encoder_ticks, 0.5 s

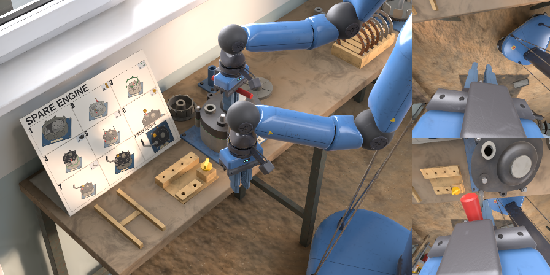R joints -35 32 69 0 -100 59, 525 92 202, 0 0 -100, -41 -91 0, 10. L joints 21 6 104 0 -110 -69, 440 355 187, 0 0 -100, -74 -67 0, 19. Torso joints 830. Base. Camera 245 1430 1402, 18 -70 -70, -97 -25 0
1655,2408,2828,2050,907,2714,10,2288,2118,3227,2047,799,1266,19,830,0,0,2048

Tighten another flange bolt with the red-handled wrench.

1656,2404,2832,2050,906,3459,0,2288,2118,3227,2046,799,1266,19,830,0,0,2048
